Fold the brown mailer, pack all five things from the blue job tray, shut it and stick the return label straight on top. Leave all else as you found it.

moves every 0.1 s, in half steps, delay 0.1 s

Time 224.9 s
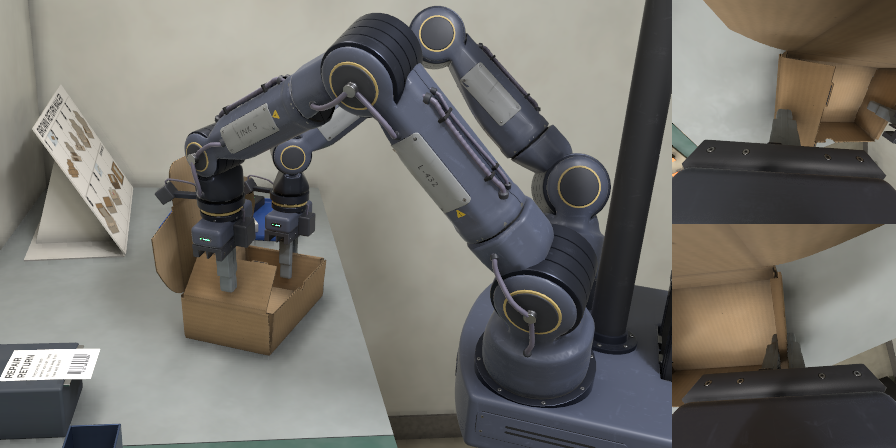C521 R487654572500600500533500594009e547546582 L467636519504599511532489594000e516539466

L505512513481500507530
L502502504
L498492492496500502540
L497486486500500500540
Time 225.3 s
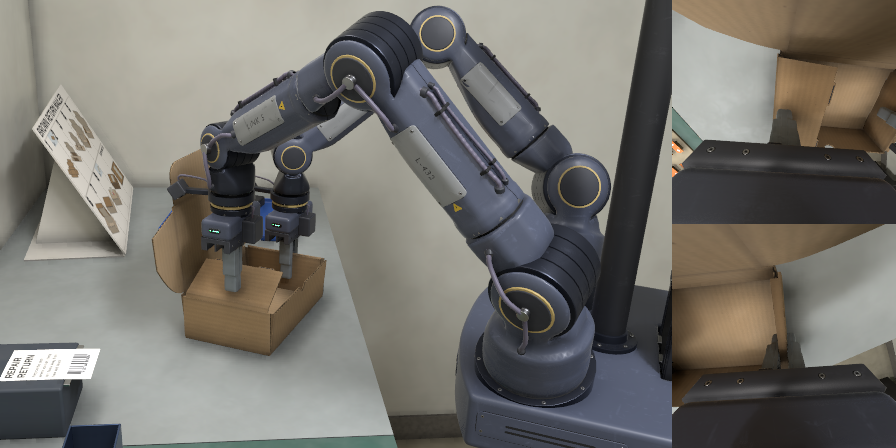C521 R487654572499600500533500594009e547546581 L468637522500600500532500595000e517539474

L498490488500500500540
L501506497500500500534
L503518505
L504516507
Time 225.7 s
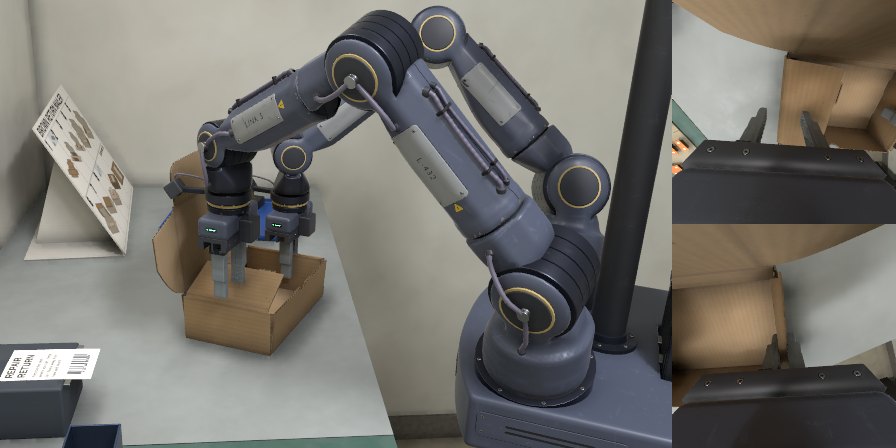C521 R487654572499600500533500594009e547546582 L467637520500600499532500595054e517539473

hold
hold
hold
L504514512503502505500
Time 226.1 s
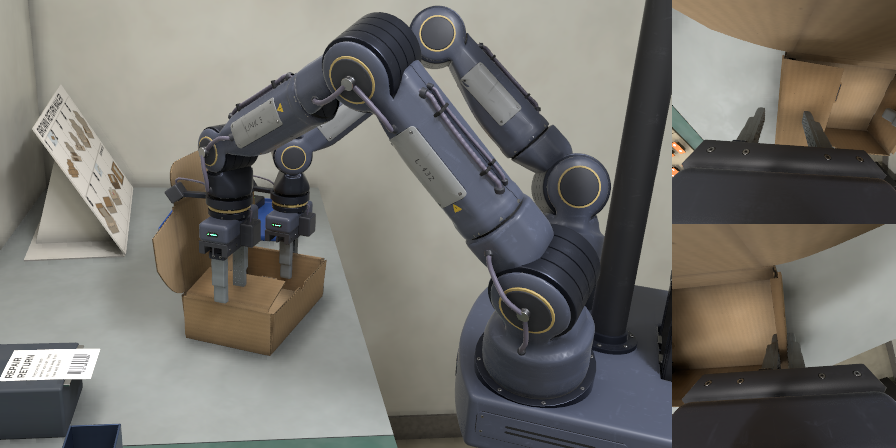C521 R487654572499600500533500594009e547546582 L467638520500600500532500595054e516540474

L506530520505504513497
L510540515507504521500
L514540506508500525494
L519540497509500527504
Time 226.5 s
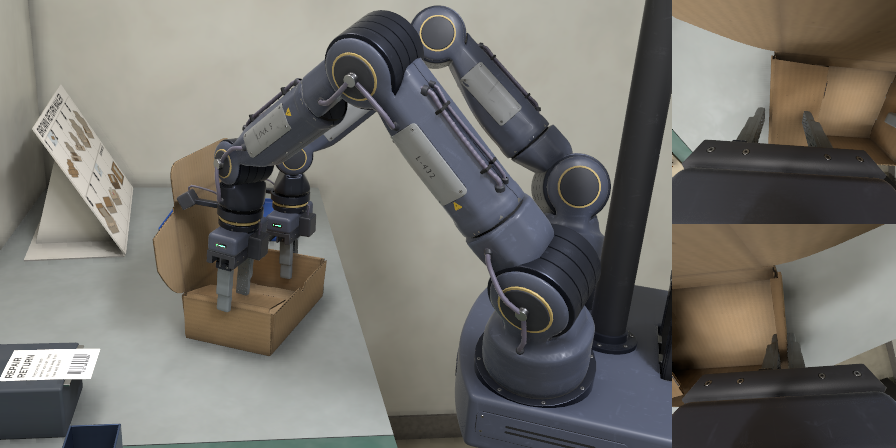C521 R487654572499600500533500594009e547545581 L468644523490599503534500594054e517539476

L521538493509500527490
L522538491510500528500
L520536490509500527500
L518530491507500521500
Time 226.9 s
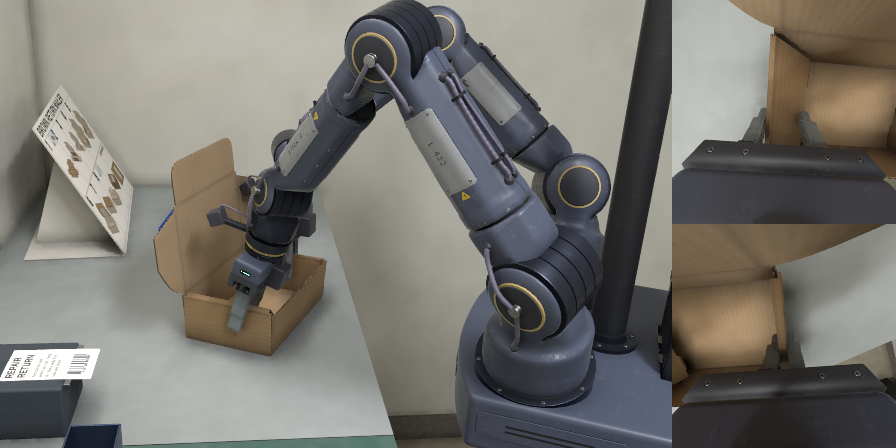C521 R487654572499600500533500594009e547545582 L472652522470595510533500594045e523535480

L511520487506500515495
L506510486
L502504486502500504490
L497500486501500502484
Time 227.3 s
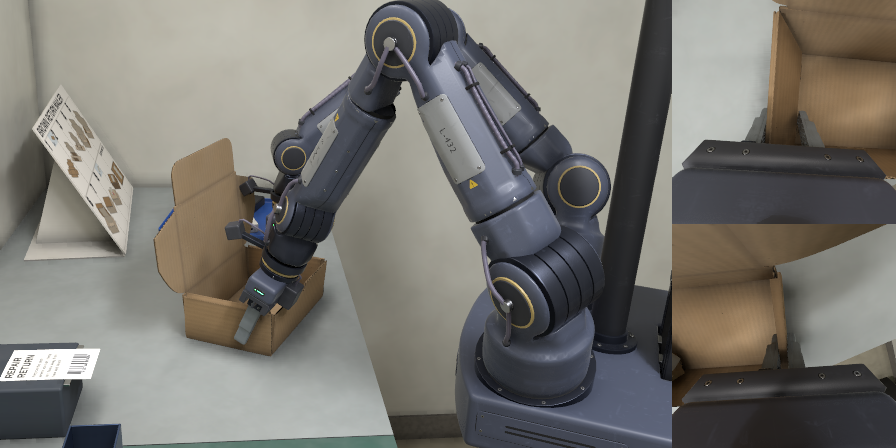C521 R487654572499600500533500594009e547546582 L474656520462591514533500594034e529534490

L497498490500500500490
L499496494497500499490
L500496496498500501490
L502496499500500500491
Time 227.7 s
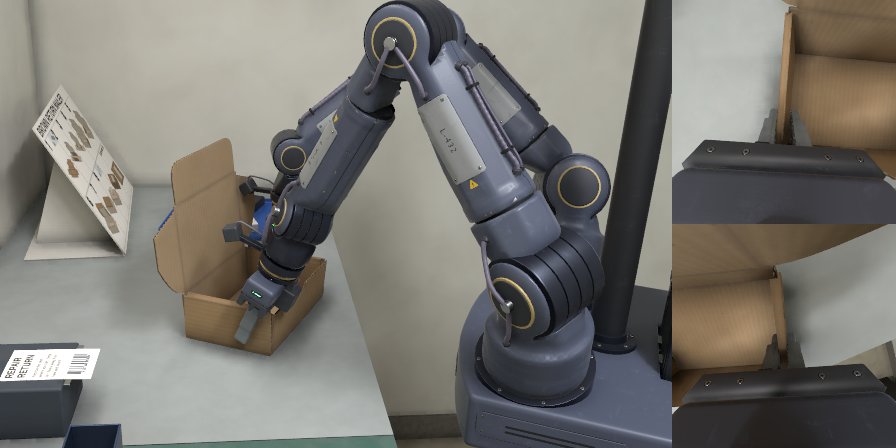C521 R487654572500600500533500594009e547546582 L473656518462591513533500594016e528534489

L503498501
hold
hold
hold
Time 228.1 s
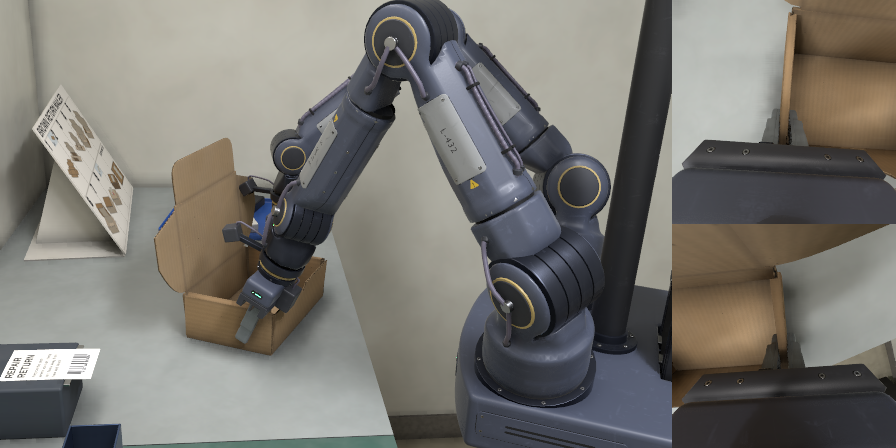C521 R487654572500600500533500595009e547546582 L473656517462591513533500594011e528534489

hold
hold
hold
hold
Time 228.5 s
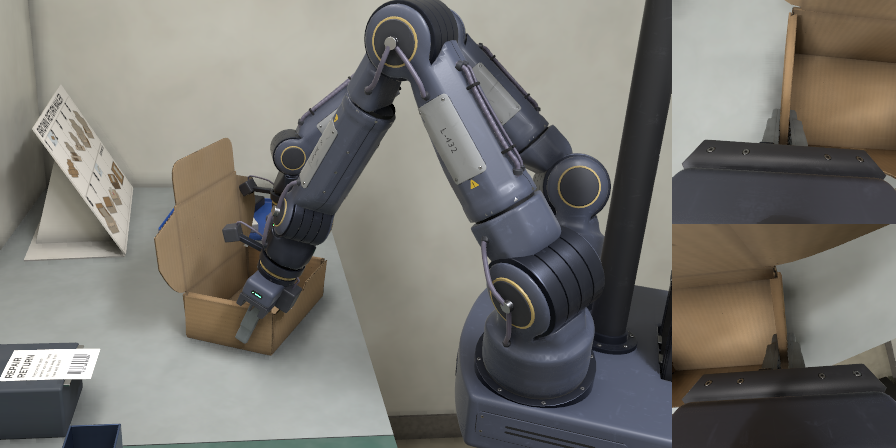C521 R487654572500600500533500595009e547546582 L473656517462591513533500594011e529534489

hold
R501500497500500500514
R501500497500500500513
hold
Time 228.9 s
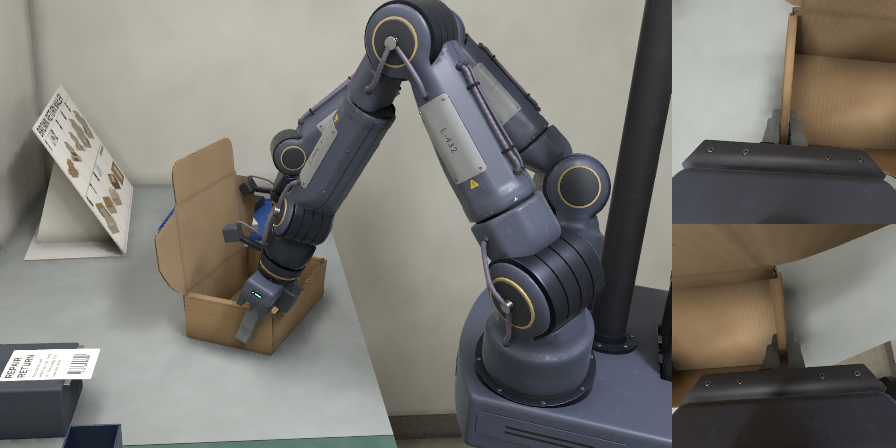C521 R487654572500600500533500595009e547546582 L473656517462591513533500594010e529534489

hold
hold
hold
R503482501
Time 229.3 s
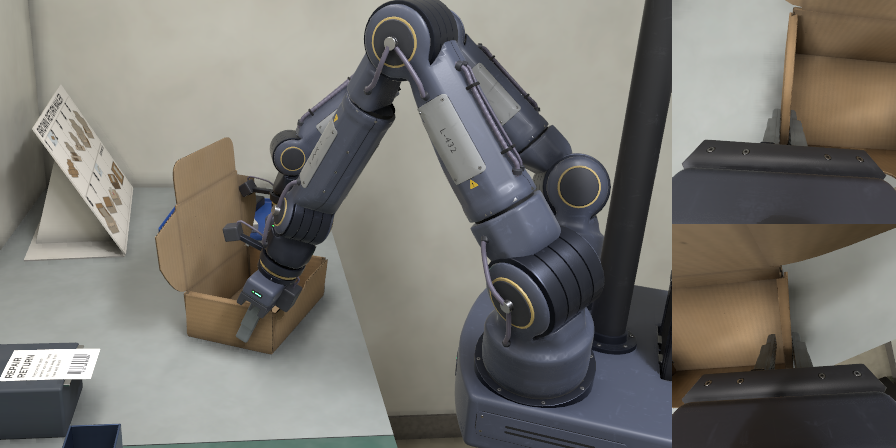C521 R487654572500600500533500595022e547546581 L473656518462591513533500594010e528534489

R503454501
R502432499
R502426499
R487432480488502504497
